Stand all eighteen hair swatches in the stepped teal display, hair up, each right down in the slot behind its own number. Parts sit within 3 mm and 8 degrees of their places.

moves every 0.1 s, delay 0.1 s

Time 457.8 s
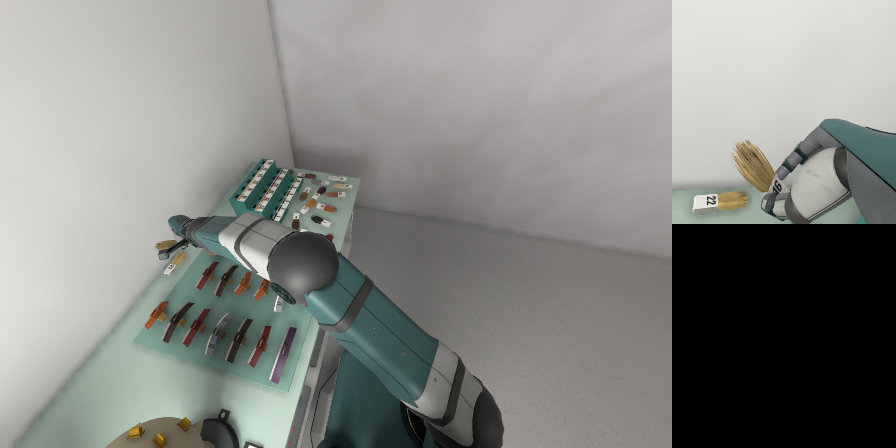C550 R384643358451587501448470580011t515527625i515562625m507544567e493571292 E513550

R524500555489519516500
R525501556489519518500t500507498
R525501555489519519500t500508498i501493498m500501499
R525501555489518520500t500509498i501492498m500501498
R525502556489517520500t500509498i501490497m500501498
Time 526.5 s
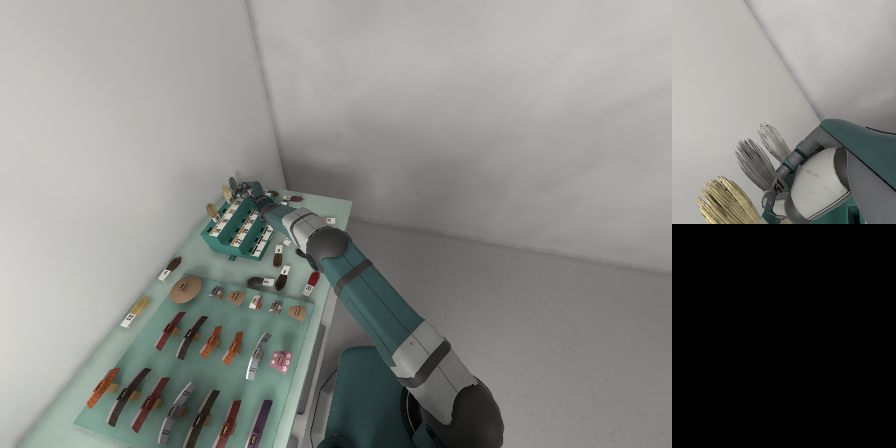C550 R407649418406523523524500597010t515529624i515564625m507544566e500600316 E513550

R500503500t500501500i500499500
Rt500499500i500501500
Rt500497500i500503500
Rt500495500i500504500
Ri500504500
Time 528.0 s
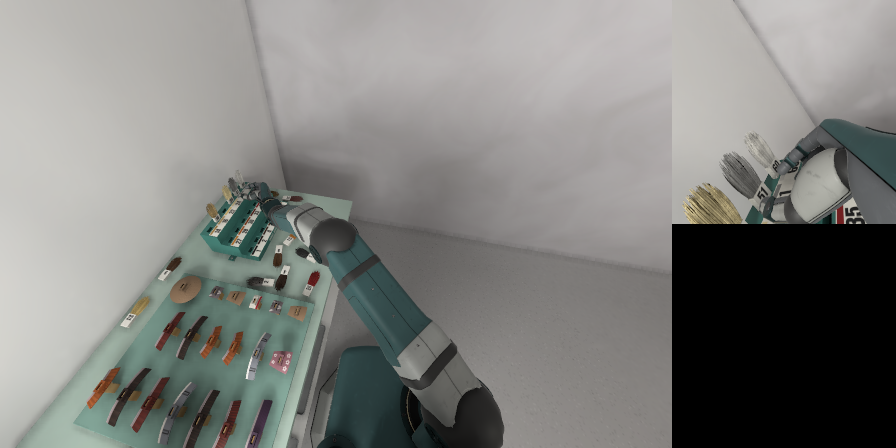C550 R415648416406523525526500597018t515524624i515570626m507543574e502592315 E513550

hold
hold
hold
R512502489500500495500t500498500i500502500
R524504476500499490500t500497500i500503500
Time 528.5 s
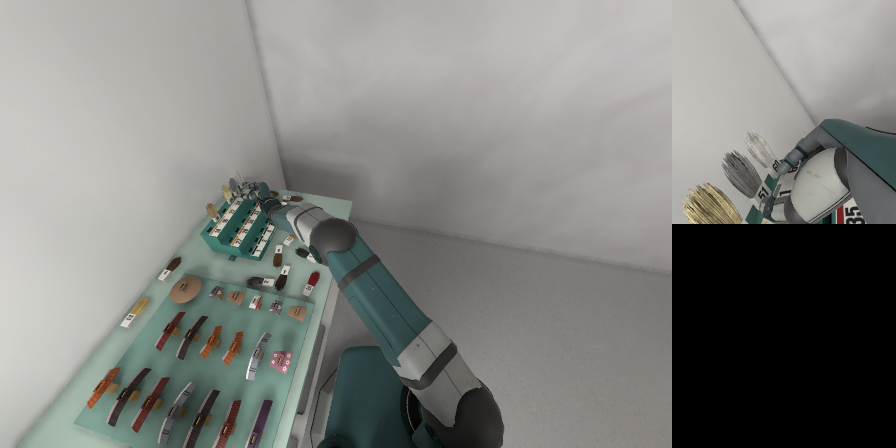C550 R417649414407526525526499597018t515524624i515570626m507543574e503589314 E513550

R533503467500498485500
R537506462499497481500
R539506459498495477500
R540506458498493473500
R539506459497491472500
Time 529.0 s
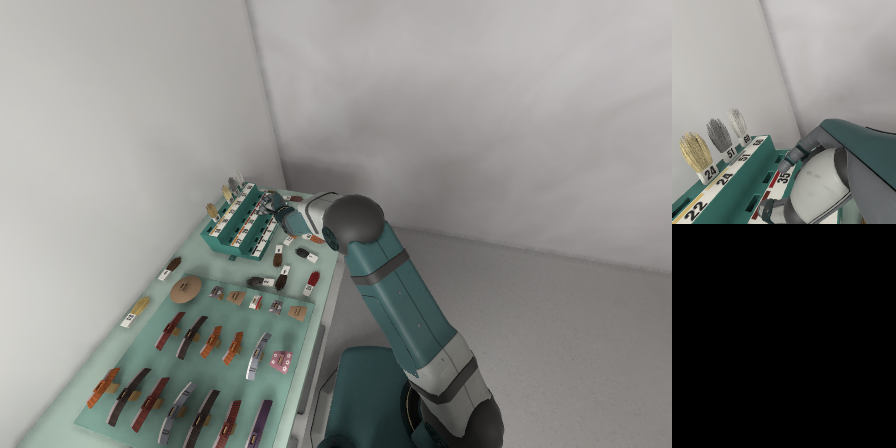C550 R437653394421559518517493598022t515521624i515573626m507543574e512565305 E513550

R537506461496489472500
R535506462496488473500
R534507463495486474500
R533507464494485474500
R534507464494484475500
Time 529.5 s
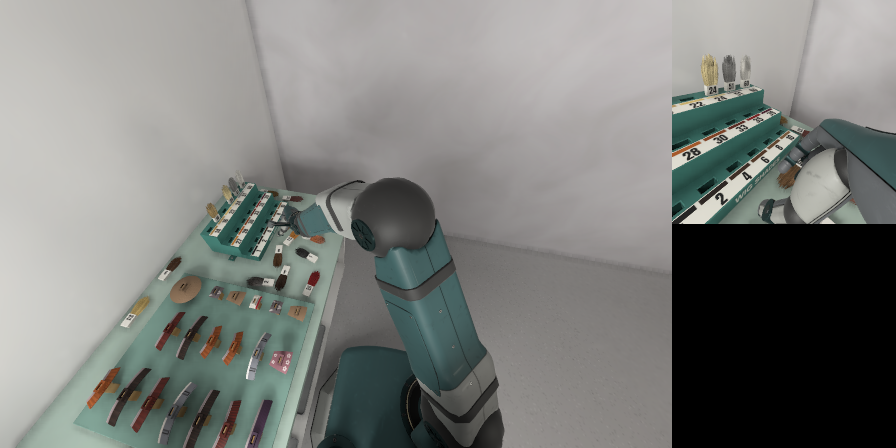C550 R458658373456590499492498600022t515521624i515573626m507543574e522550294 E513550

R535508464493483476500
R536509463492482477500
R538509461491481478500
R540510459490481480500
R540511459490483483500
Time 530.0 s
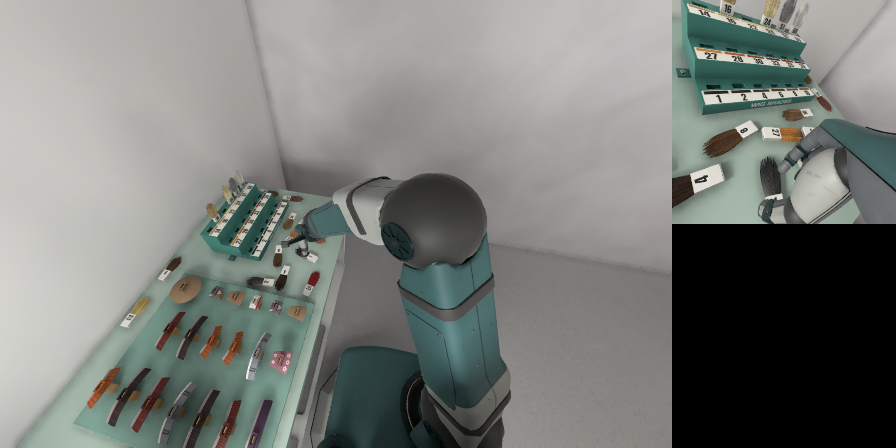C550 R479663352498597477463520591022t515521624i515573626m507543574e528543287 E513550

R538510461491485486500
R534509466493488490500
R528507472495492493500
R516504484496496496500
hold
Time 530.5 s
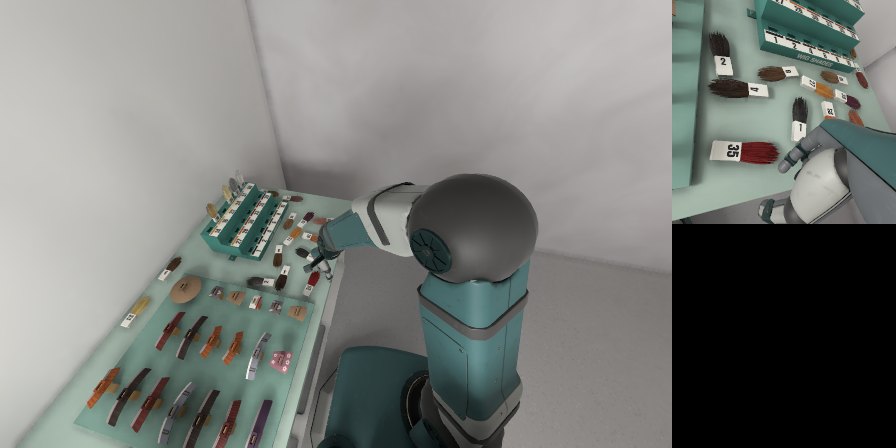C550 R496667335519593468452537580022t515521624i515573626m507543574e532540282 E513550

R501500500
hold
hold
hold
R500505500
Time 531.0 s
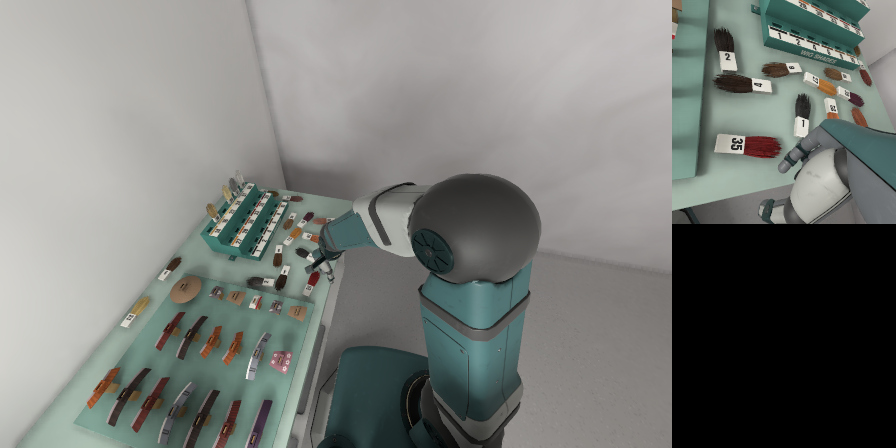C550 R496667335519593468452538579022t515521624i515573626m507543574e532540282 E513550

R500510500
R499514500
R498515501
R493511504500499500500
R486506507500497500500
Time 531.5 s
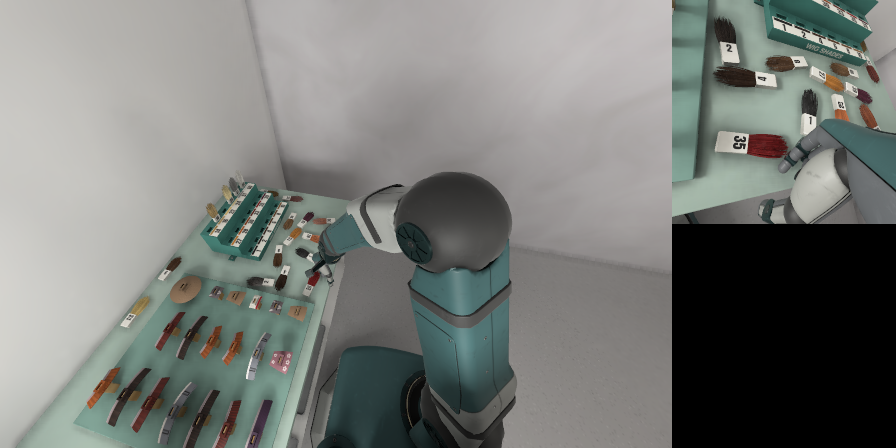C550 R494673336520593468452538579022t515521624i515573626m507543574e529543287 E513550

R480502509501497500500
R477501509500497500500
R475500507500496500500
R476499504500495500500
R483494501i499502500
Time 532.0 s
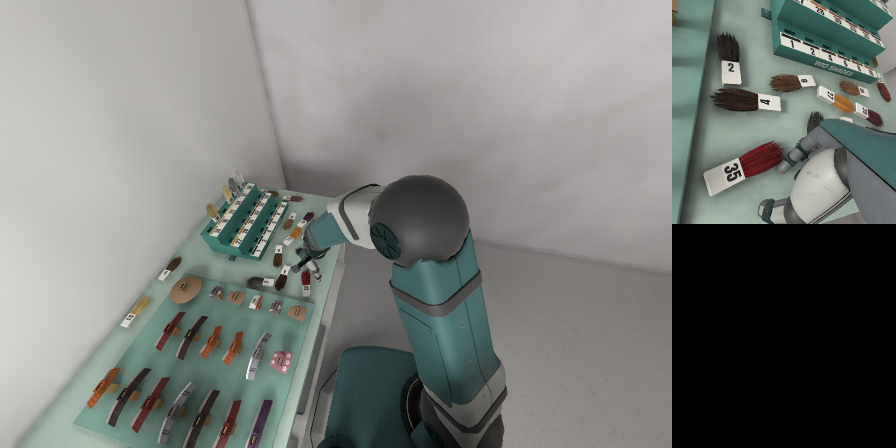C550 R483673340522593469446538575022t515521624i515572625m507543574e523547290 E513550

R491488499i499501500
R497484499
R501485499i500499500
R501491500
R501497500
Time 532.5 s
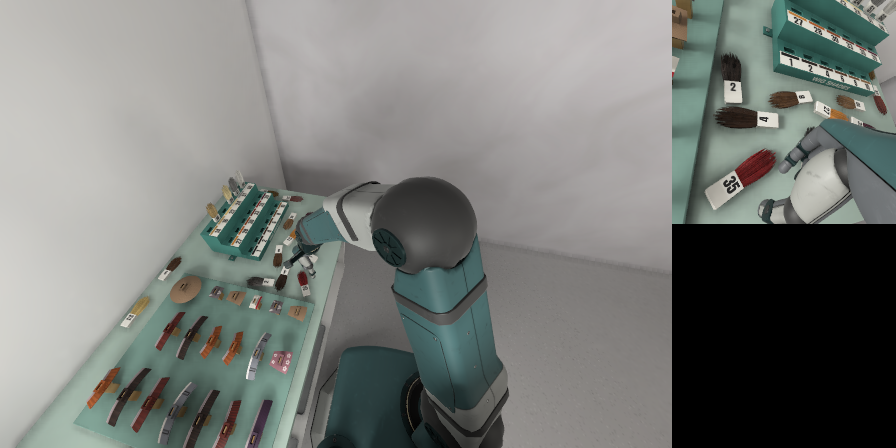C550 R481667340522593470445538575022t515521624i515573625m507543574e525545287 E513550

hold
hold
R498500487500497500500
R495500474500495500500
R494499467500493500500
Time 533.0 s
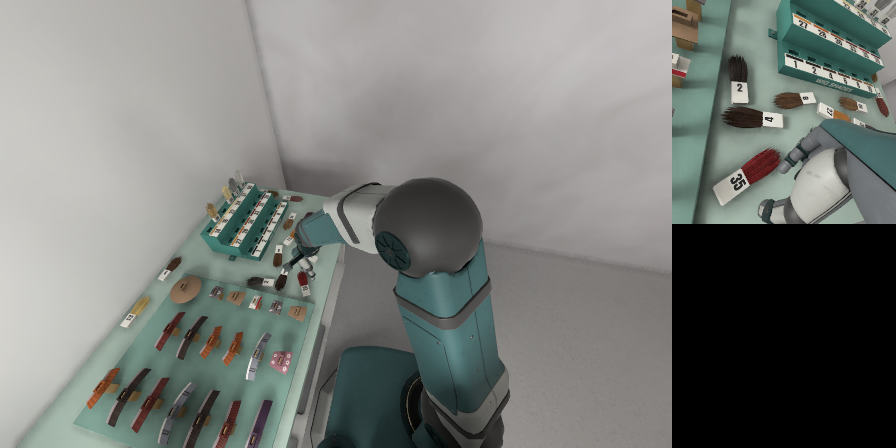C550 R480667335523593470443538573022t515521624i515573625m507543574e525543284 E513550

R493500464500492500500
R493500465500493500500
R494500470500494500500
R496500482500496500500
hold
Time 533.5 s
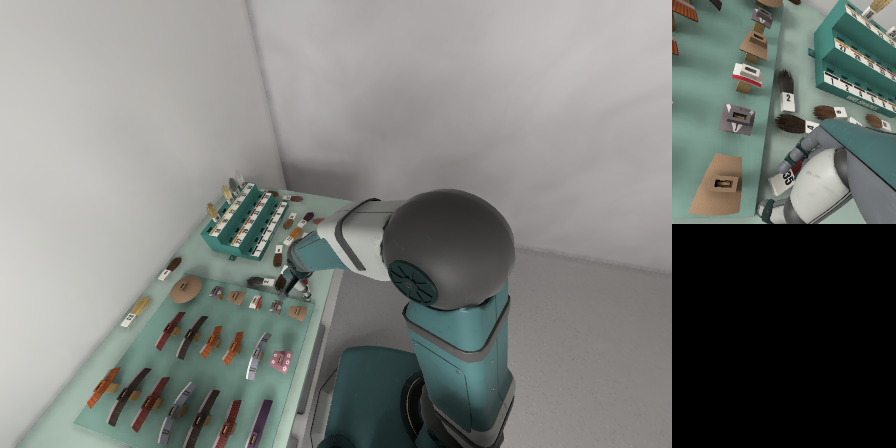C550 R477667320527593474434537565022t515521624i515573625m507543574e525540277 E513550

hold
hold
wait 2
R499500499
hold
hold
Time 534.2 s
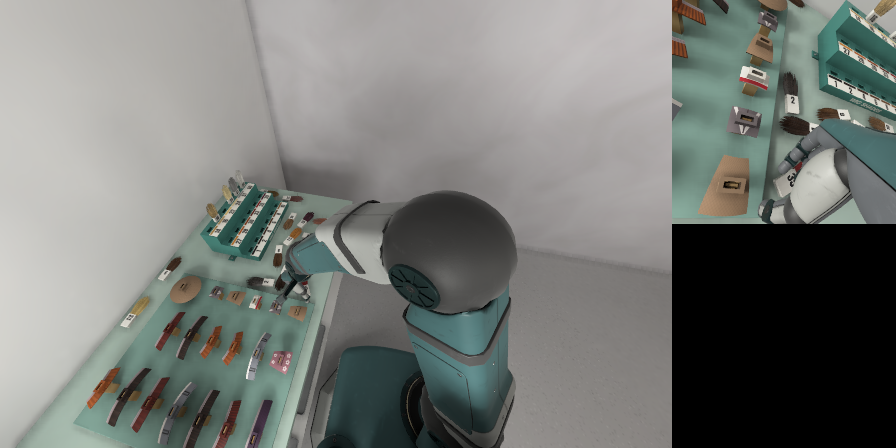C550 R477667319527593474434537565022t515521624i515573625m507543574e525540276 E513550

hold
R500504500
R500510501
R500514501
R502515501500501500500
R510510502500503500500
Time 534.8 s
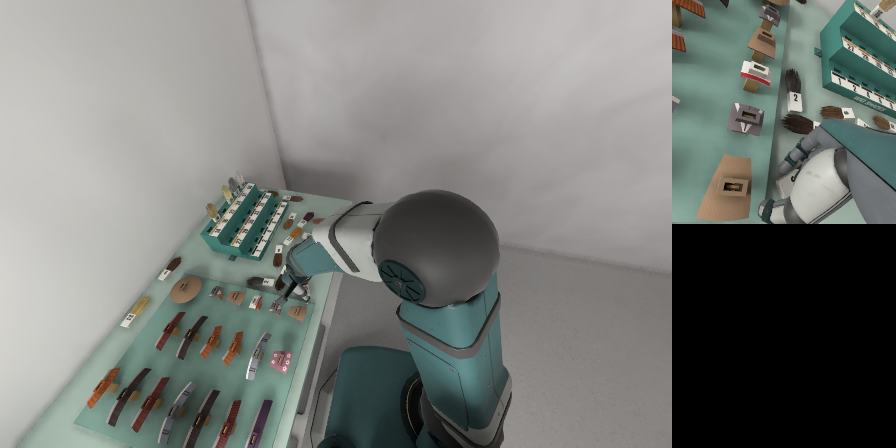C550 R477672319527593474434538565022t515521624i515573625m507543574e522542279 E513550

R519505505500505500500
R523501508500506500500
R524500511500507500500
R523500515500507500500i500501500
R522500518500508500500
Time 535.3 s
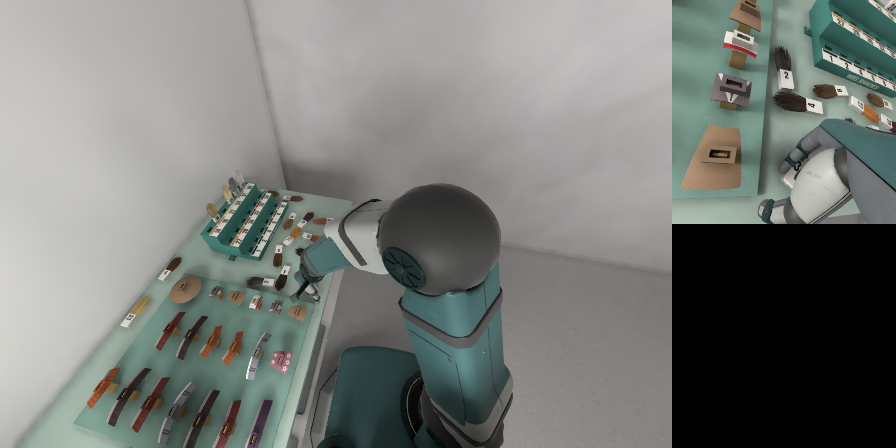C550 R487674323524593471441537572022t515521624i515572625m507543574e527542281 E513550

R519500521500507500500
R515500524500507500500
R511500526500506500500
R508499525500505500500
R504494519500503500500
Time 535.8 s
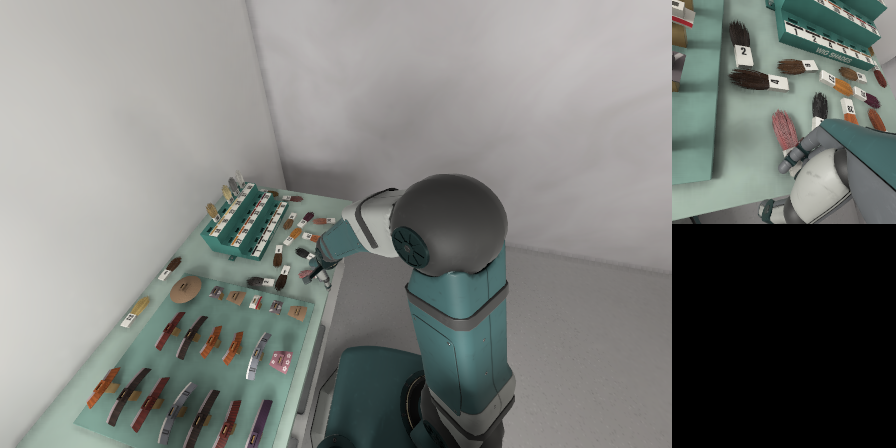C550 R494673335520593468451538579022t515521624i515572625m507543574e529543287 E513550

R502488511
R501485503
R501485499
R501490499
hold
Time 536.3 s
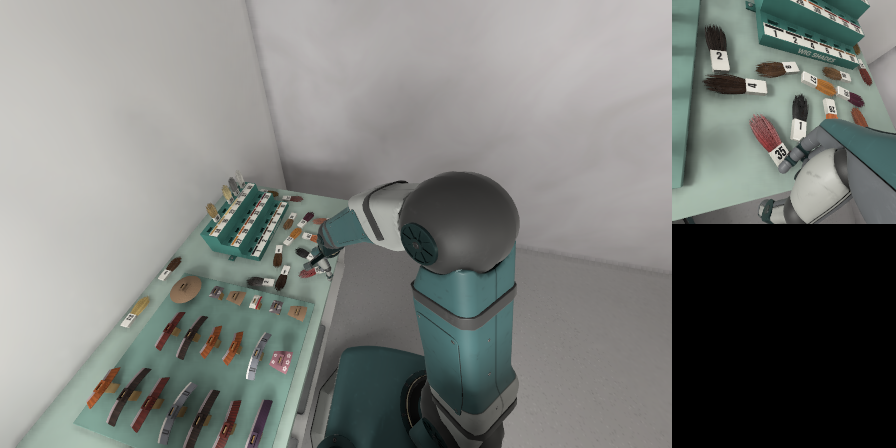C550 R495667338519593468453537580022t515521624i515573625m507543574e532541284 E513550

hold
hold
R495501503505496502500t500495500i500505500
R490502505509491503500
R489502505513488504500
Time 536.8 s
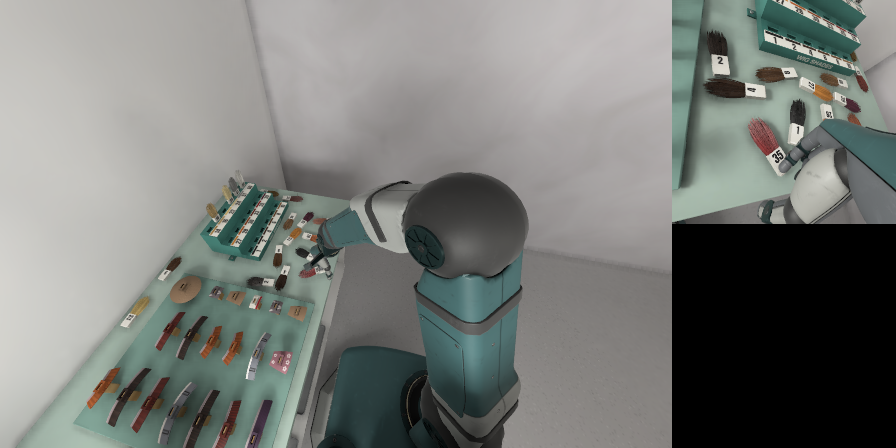C550 R493667340519595475447531579027t515518624i515576625m507543574e531541283 E513550

R490502505515487504500i500501500
R490502505516487504500
R489503505516488504500
R489503505515489504500
R490503505513491503500
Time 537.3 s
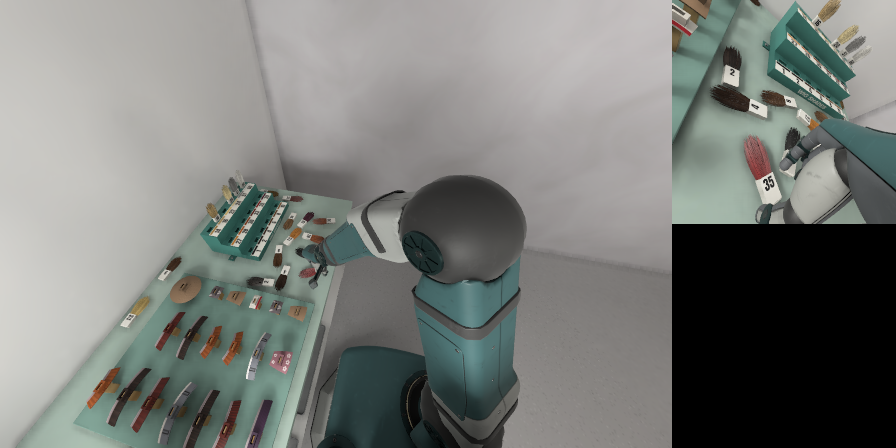C550 R487669344514599507428505569029t515516624i515578625m507543574e530541283 E513550

R494502503507495501500
hold
R499499500
hold
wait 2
R500504500501500500500
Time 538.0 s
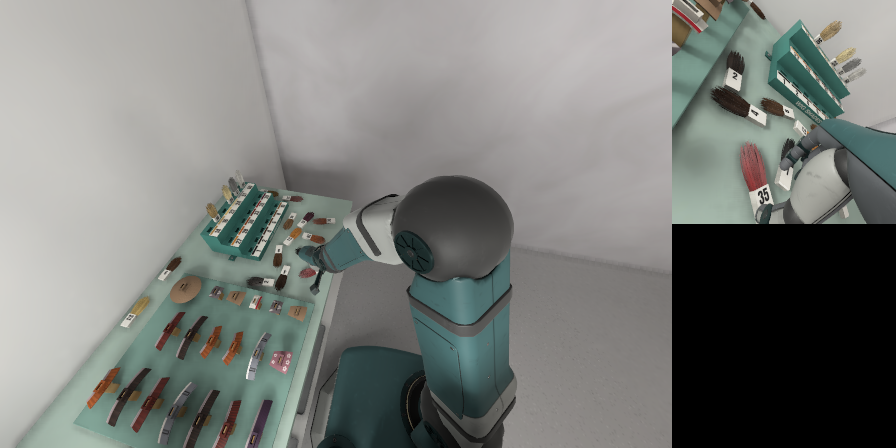C550 R485669345513598514425500566029t515516624i515578625m507543574e529542283 E513550

R500509500
R500512500
R500511500
R501510500500499500500
R501509500t500505500i500495500
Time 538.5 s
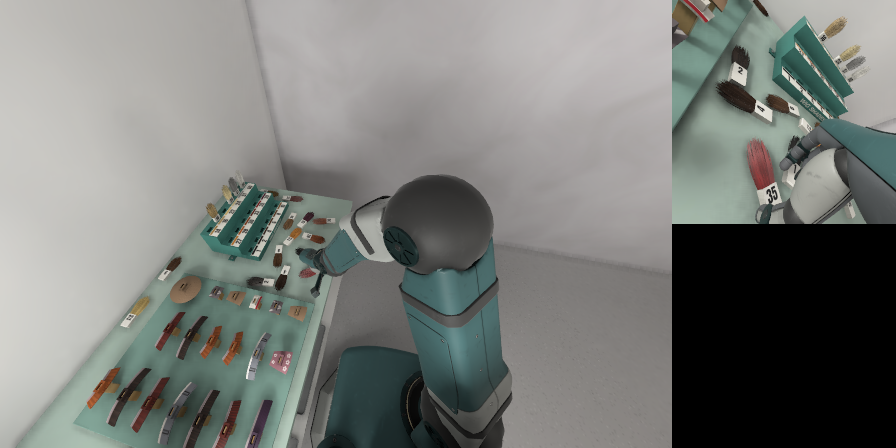C550 R485674345513598515425500566029t515516624i515578625m507543574e526544287 E513550

R500506500500500500500
Rt500505500i500495500
Rt500504500i500495500
Rt500504500i500494500
Rt500504500i500494500
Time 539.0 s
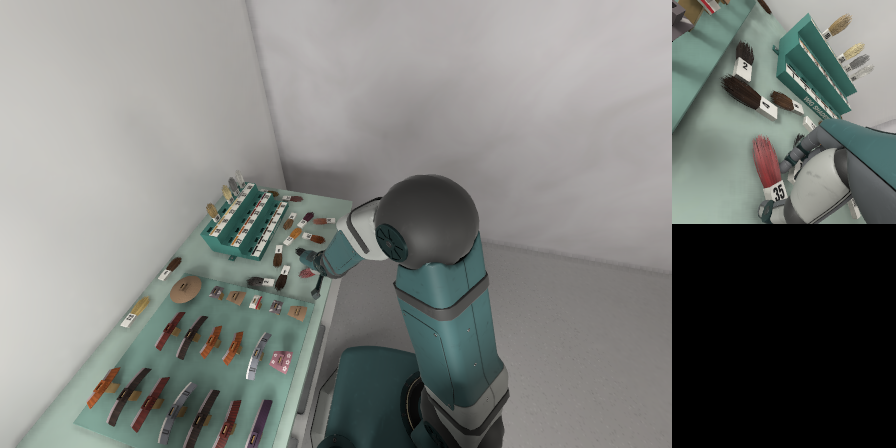C550 R485676345513598515425500566021t515521624i515572626m507543574e526545288 E513550

Rt500504500i500494500
Rt501504500i501493500
Rt501504500i501493500
Rt500504500i501492499
Rt500500499i500496499
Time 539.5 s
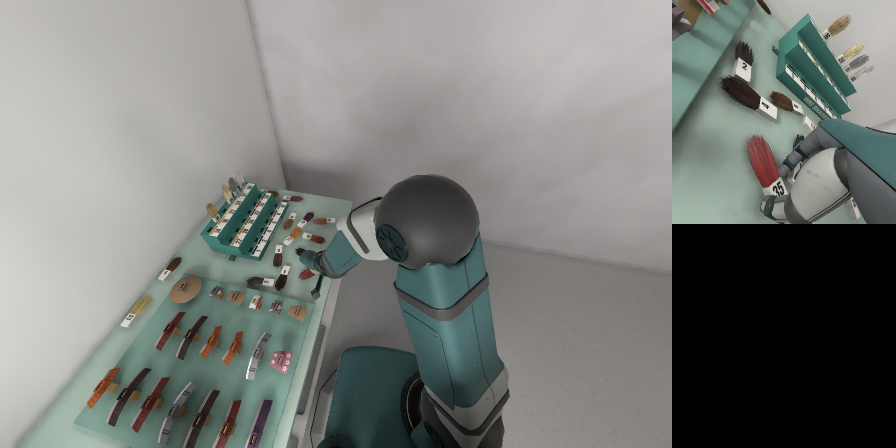C550 R485676346513598515425499566013t515526624i515566626m507543574e526545288 E513550

Rt500501500m500500499
R501501499500499499500
R501501499503495497500
R500501498506491496500m500500499
R500501497508487494500
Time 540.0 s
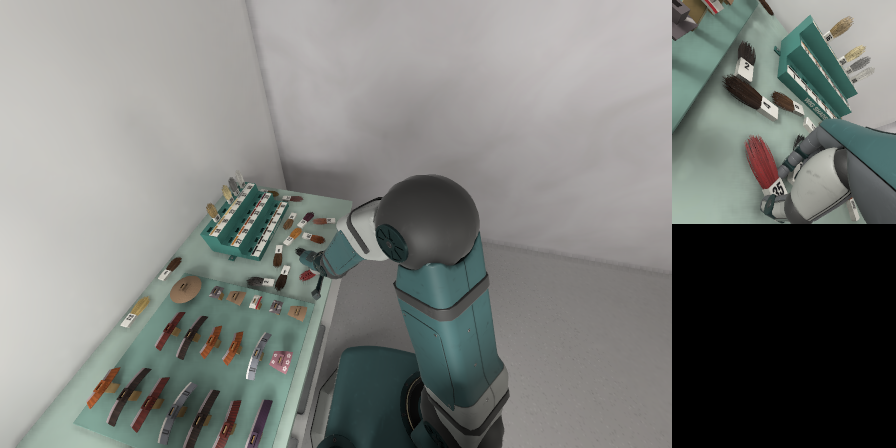C550 R485676346514597519421499562013t515526625i515564626m507543573e525545288 E513550

R500502497510485493500
R500502497512484493500
R500502497513485494500
R500502497512487495500
R500502498510490496500
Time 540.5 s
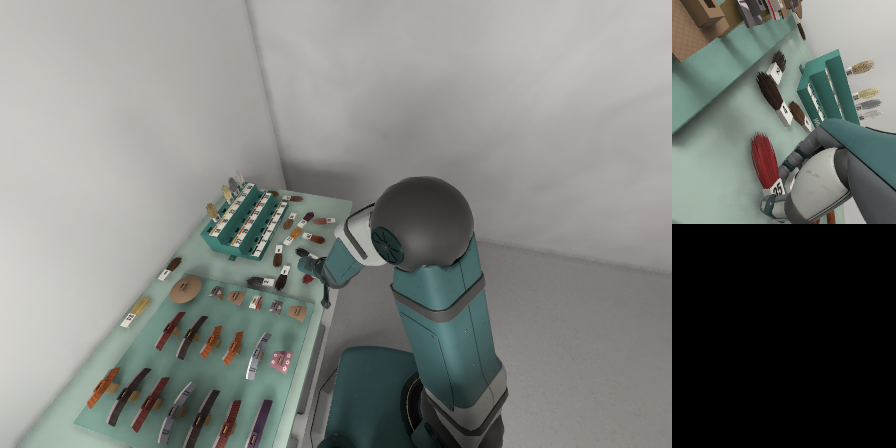C550 R486676345517589543408500539013t515526625i515564626m507544573e524546288 E513550

R500501499506494498500t500501500i500499500
Rt500499500i500501500
Rt500497500i500504500
R499500500500500500500t500494500i500506500
Rt501492500i500510500m500500501
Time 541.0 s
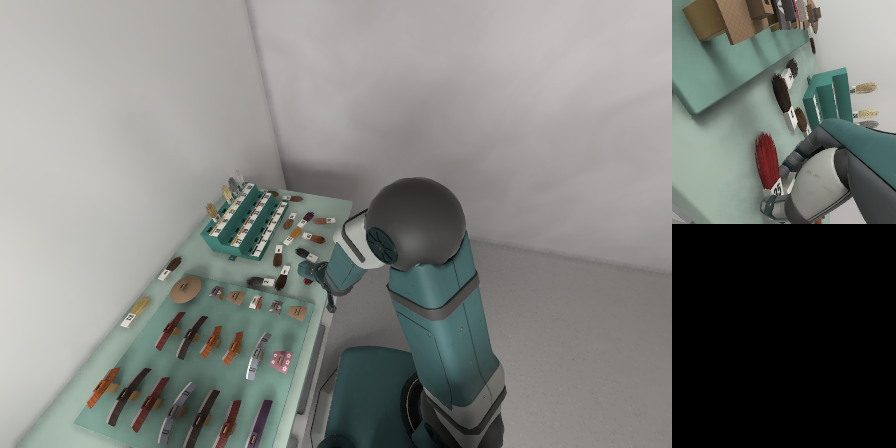C550 R485676345517585550405500532016t514524625i515566626m507544573e523546289 E513550

R500500500t501495500i500509500
Rt501499499i500506499
Ri500500499
R500500501497503502500t500502500i500498500
R500499502494507503500t500501500i500498500
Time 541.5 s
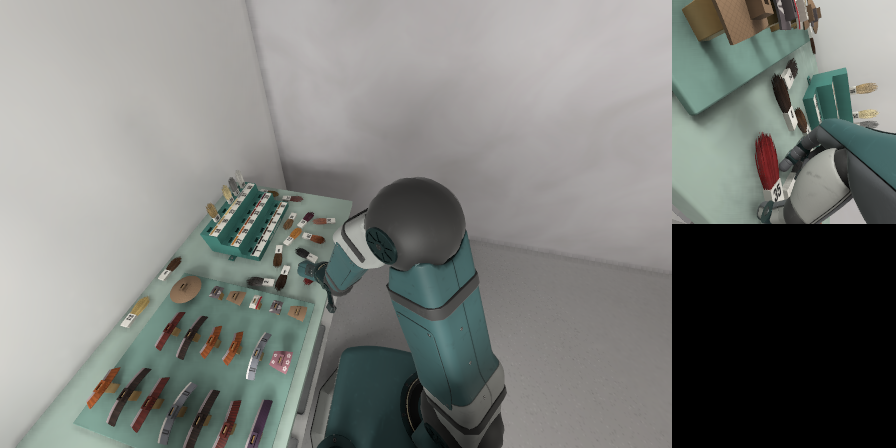C550 R485676345517585550405500532025t515519624i515575625m507543574e523546289 E513550

R501499502491510504500i500498500
R501499502490511505500t501501500i500499500
R501499503490512505500
R501499504491512505500
R501499503492511504500
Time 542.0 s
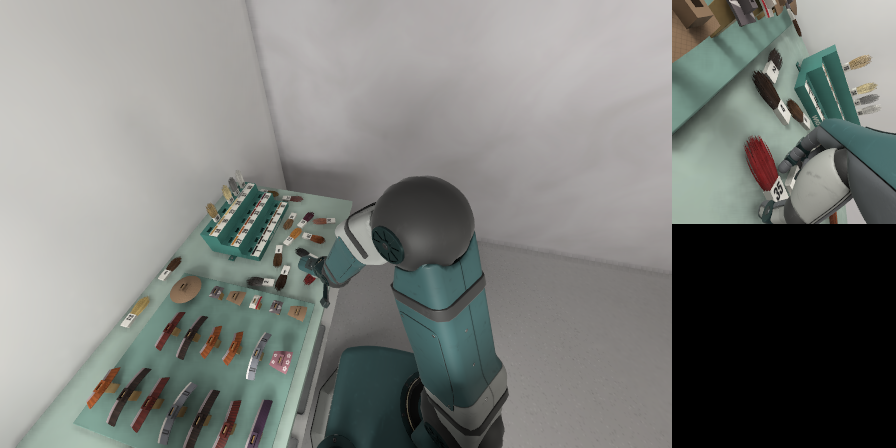C550 R486676346517594531413499550023t515521624i515573625m507543574e525545288 E513550

R501499502493509503500
R500500501496505502500
R500500500
hold
R500500500500500500500
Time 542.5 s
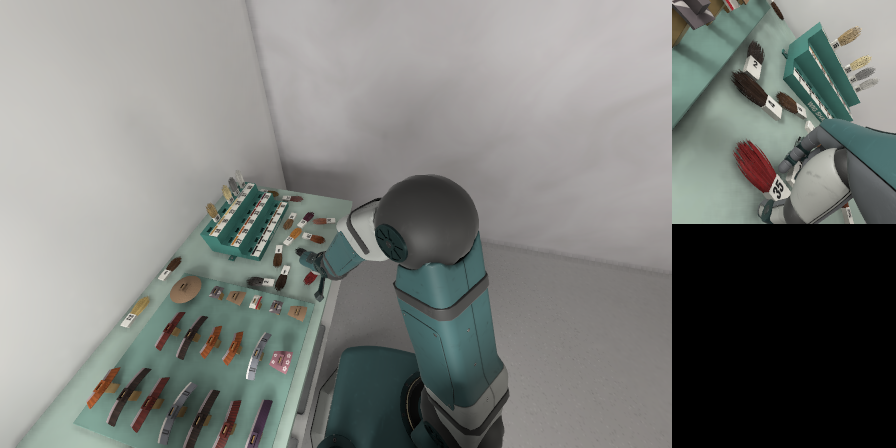C550 R486676346516596521419500559022t515521624i515573625m507543574e525545288 E513550

hold
R501501499
R501501498501499499500t500504500i500496500
hold
Rt500504500i500496500
R500501500500500500500t500504500i500496500
Rt500504500i500496500
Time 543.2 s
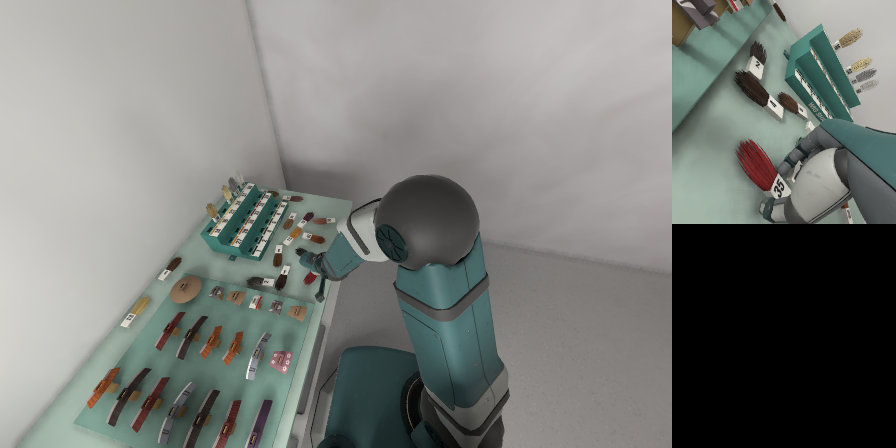C550 R486676346516596522419500558017t515524624i515569625m507543574e525545288 E513550

Rt500504500i500495500
Rt500504500i500495500
Rt500504500i500495500
Rt501500500i500499500
Rt501503499i501495499
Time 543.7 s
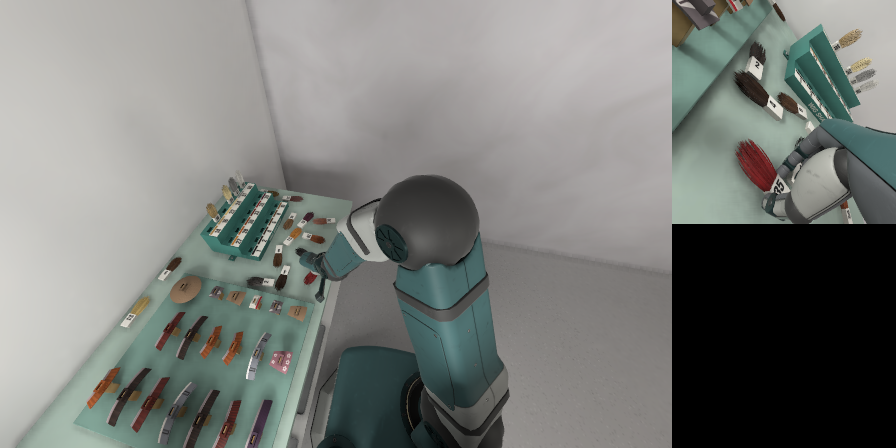C550 R486676346516596522419500558011t515528625i515565626m507543574e525545288 E513550

Rt501507498i501492497m500500497
Rt501510498i502489497
R501500500m500500497
R500494500t501510498m500500497
R500487500t501508498i501492498m500500497
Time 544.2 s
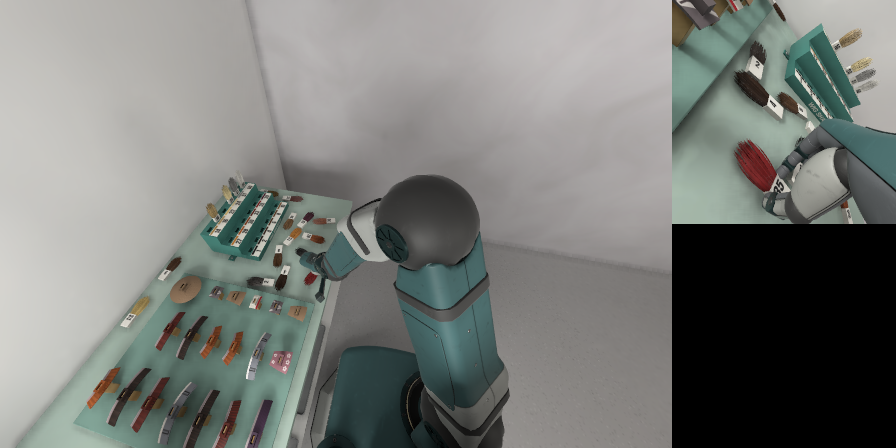C550 R486675345516596522419500558009t515529624i516563625m507544570e526545287 E513550

R500482500t500505499i500495499m500500497
R500483500t500504499i500496499m500500497
R500490500t501504499
hold
hold
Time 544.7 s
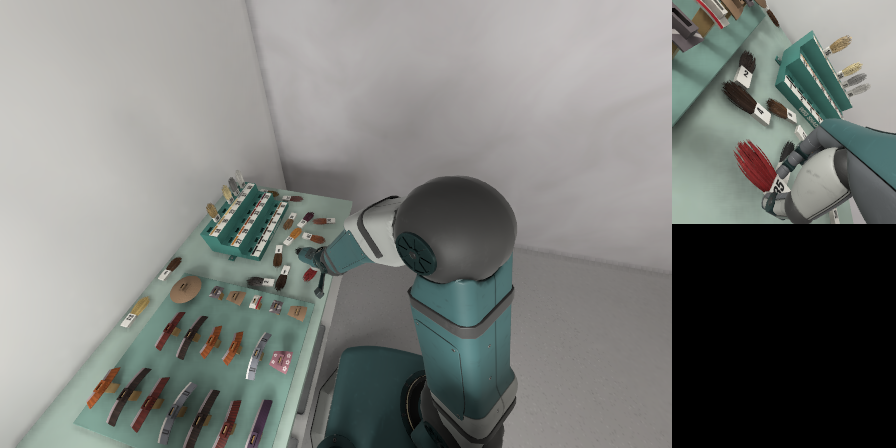C550 R486669345516596522419500558010t515528624i515564625m507544566e529541283 E513550

hold
B504500500
B516500500
B528500500
B532500500
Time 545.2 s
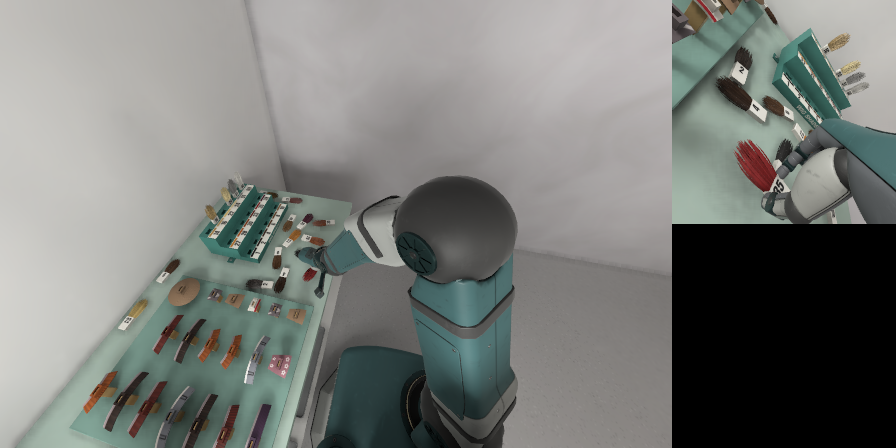C550 R486669346516596522419500558010t515528624i515564625m507544566e529541283 E513550

R500500500 B523500500
hold
hold
hold
hold
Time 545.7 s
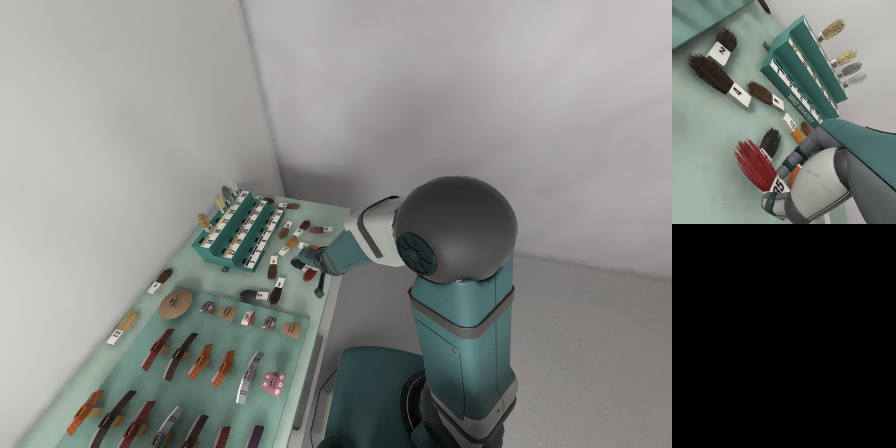C550 R486669346516596522419500558010t515528624i515564625m507544566e529541283 E513550

hold
hold
R489496511500504505500
R477492523499509510500
R470490529498514514500
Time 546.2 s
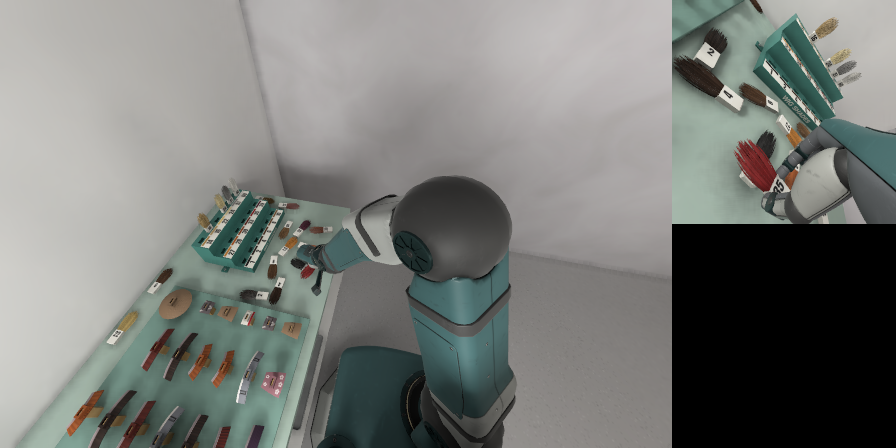C550 R481667350511597521423495563010t515528624i515564625m507544566e528543284 E513550

R469490531497516518500t500505499m499500501
R470490530497518521500t499506498i501494498m499500500
R471491529497518522500t499507498i501493498m500501499
R474491527497517523500t500508498i501492498m500501498
R476492526496517523500t501509498i501492498m500501498
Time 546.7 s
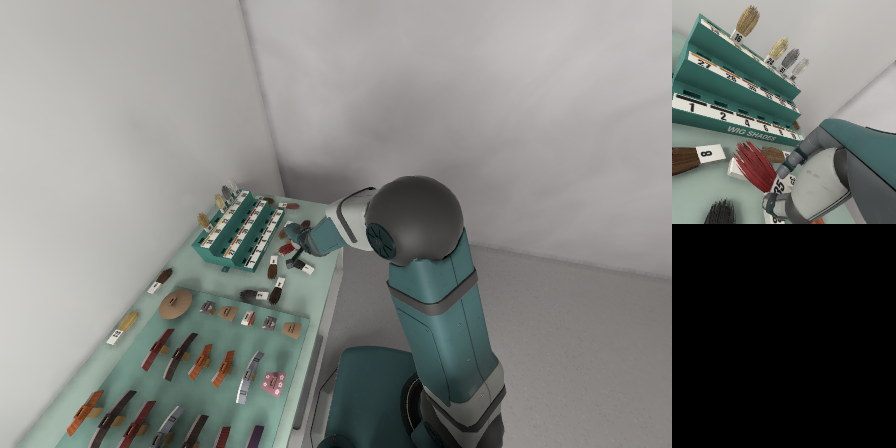C550 R464662366479596516453476585010t514529624i515563625m507545565e522548291 E513550

R476493525495516524500t502510497i502491497m500500498
R476494524495515525500
R477494524495514525500m500500499
R478494524495513525500t501510498
R477494525494512526500
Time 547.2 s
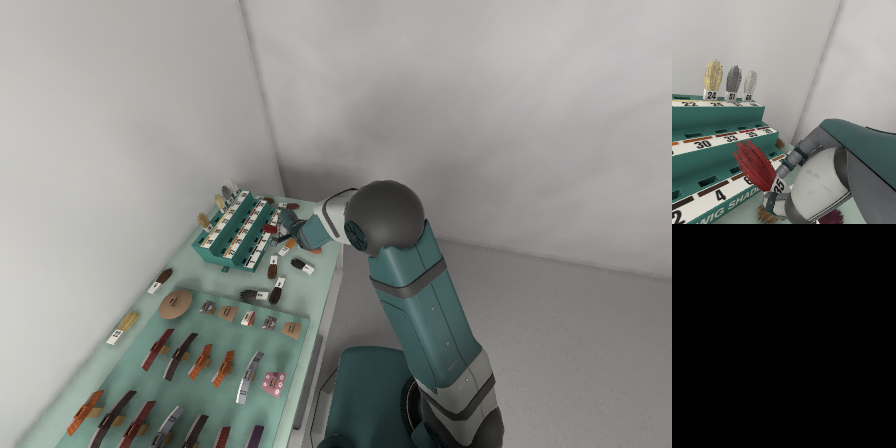C550 R450658380443580518491472596010t515529624i516563625m506545563e517556299 E513550

R475494525494511526500
R474495526494510527500
R472495527493509527500
R469496528493507526500
R466497528493506525500
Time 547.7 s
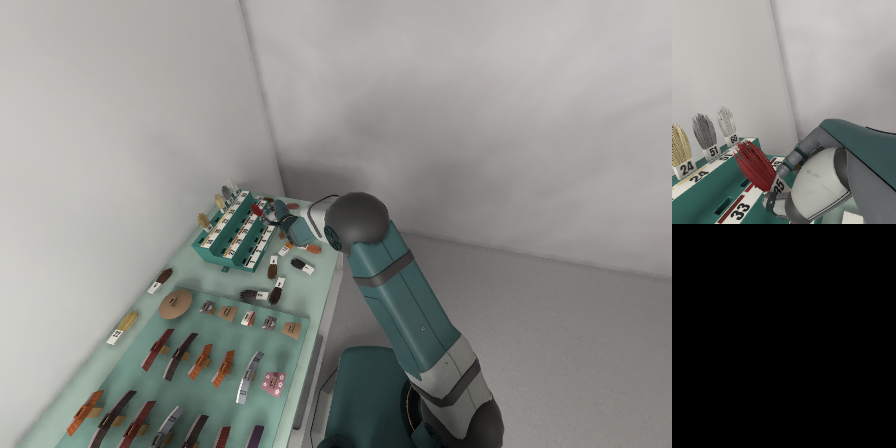C550 R433654394415547523519488597010t515529624i516563625m506545563e509570307 E513550

R466499526494504521500
R470500521496502516500
R483501512498501509500
R495500505
Rt501508498i500492498
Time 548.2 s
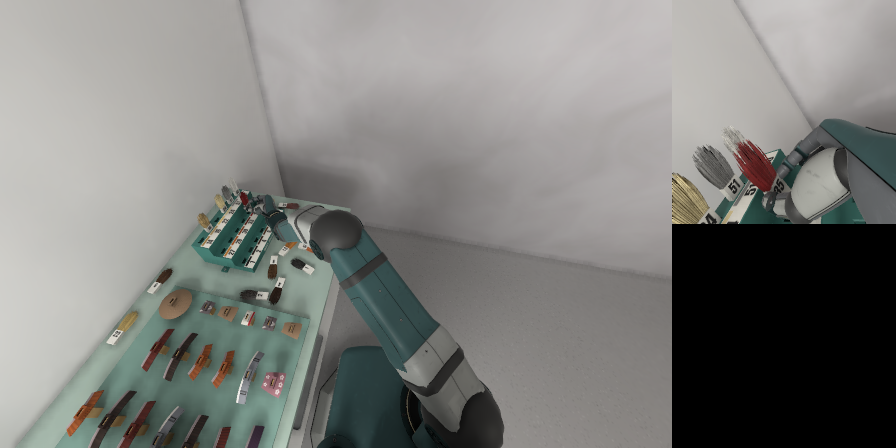C550 R420653403406526523524500597010t515529624i516563625m506545563e503583312 E513550

R501500500500500500500t501505499i500495499
Rt501504499i500496499m500500501
R500502500m500499502
R499505499m500499503
R498507499
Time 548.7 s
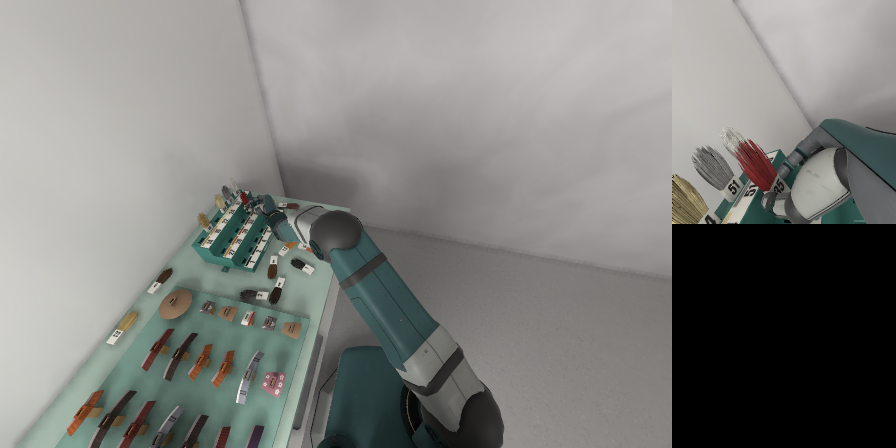C550 R420654403406526523524500597010t515529624i515564625m507544565e503583312 E513550

R499508499
R500507500
R501506500
hold
hold
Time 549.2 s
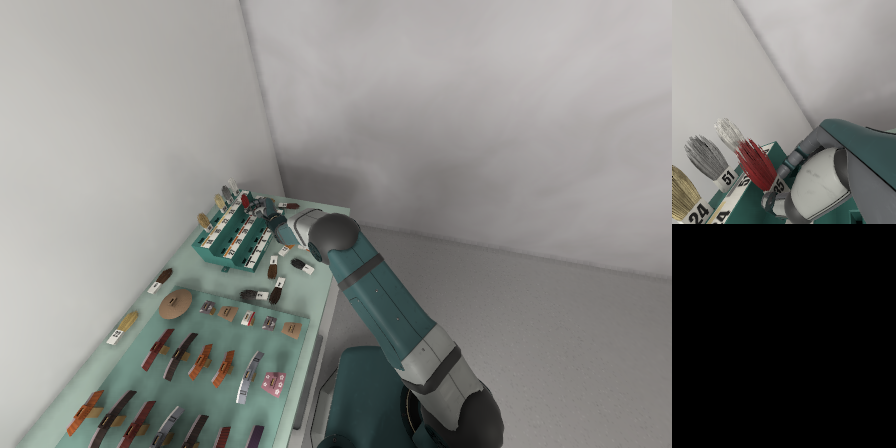C550 R420657403406526523524500597010t515529624i515564625m507544566e503586313 E513550

R500500500
hold
hold
R501502500
R501505500
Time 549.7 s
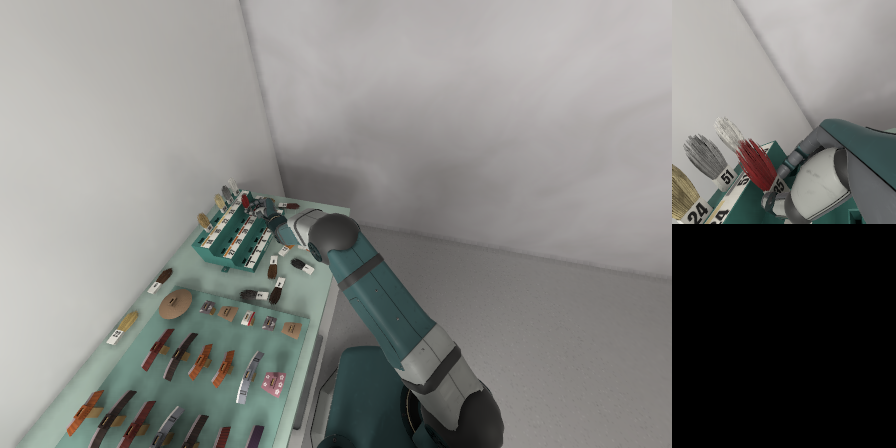C550 R420658403406526523524500597010t515529624i515564625m507544566e502586313 E513550

R501506500
R501505500t500503499i501497499m500500501
R501503500t500501500i500499500m500500501
R500502500t500499500i500501500m500500499
Rt499497500i499504500m500500499
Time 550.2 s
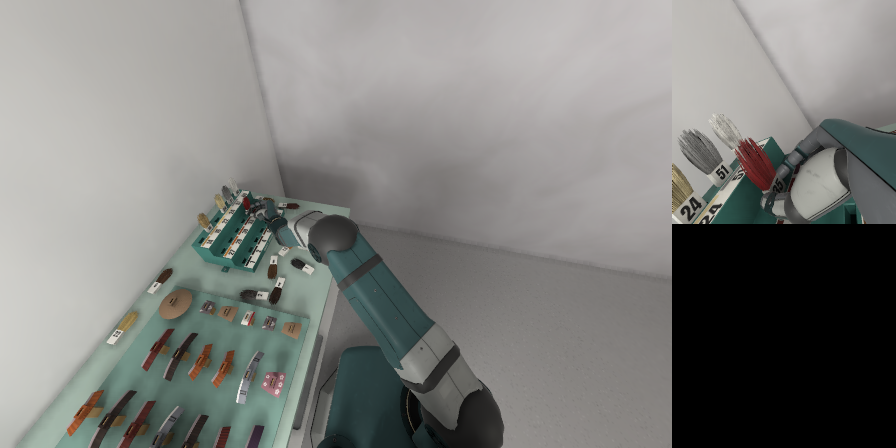C550 R420660403406526523524500597011t516528624i515565625m507544566e502588313 E513550

Rt500497500i500504500
hold
Rt500498500i500502500m500500502
Rm500500506
R502499499i500501500m500500506
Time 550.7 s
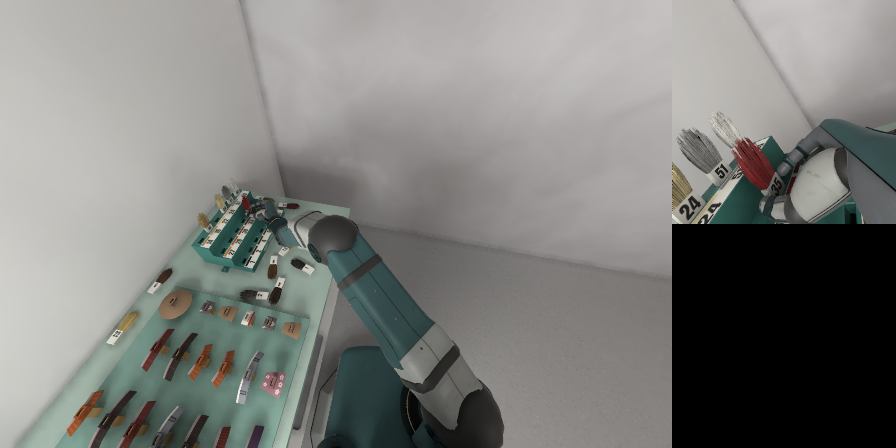C550 R420660403406526523524500597017t516524624i515569625m507543568e502588313 E513550

R507498498m500500505
R513496497500501500500
R517495496500502500500m500500502
R516495496
R510497497
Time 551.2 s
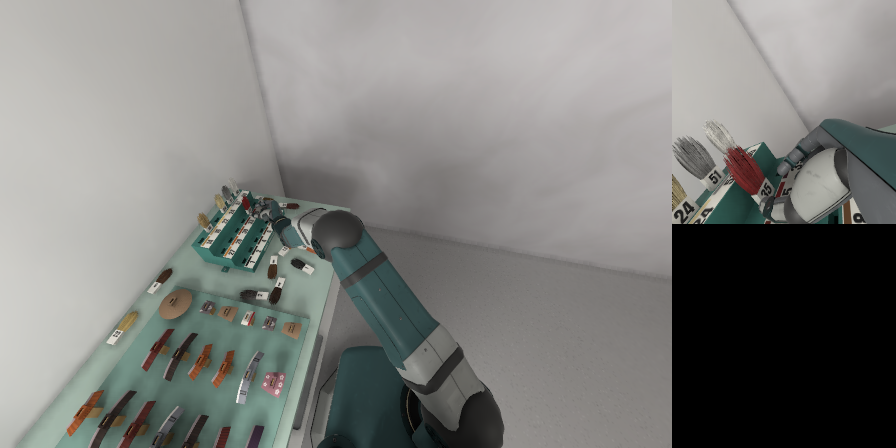C550 R427658401407526525526500597017t515524624i515570625m507543573e505582313 E513550

hold
R500500500
hold
hold
R507499496502499494500t500499500i500501500
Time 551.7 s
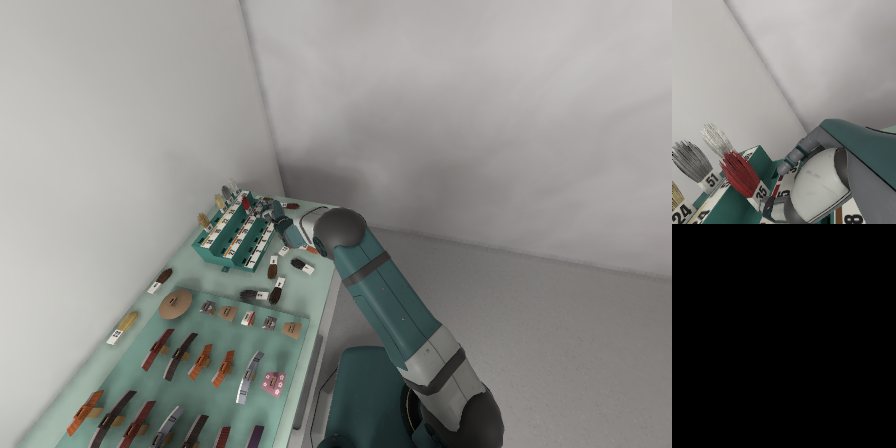C550 R428658401407527525526500596017t515524624i515570625m507543574e505582312 E513550

R514498492504498487500
R517497490506497481500
R517498491508495478500
R516499492508494476500
R515499493508493475500
